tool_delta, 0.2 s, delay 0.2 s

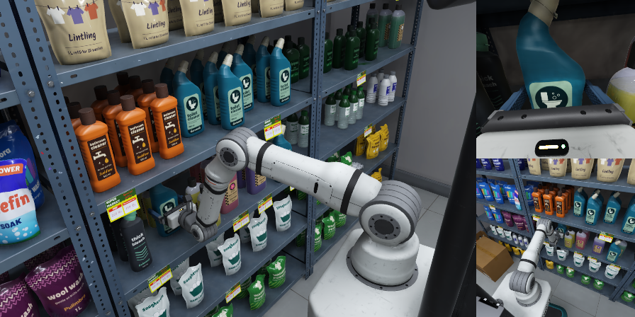R -323 799 1113, -72 1 70, 70 0 72, 110. Base. Camera 921, -3 49 87, 100 6 0

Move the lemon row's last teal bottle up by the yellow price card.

R499500500500500500460 B500500500
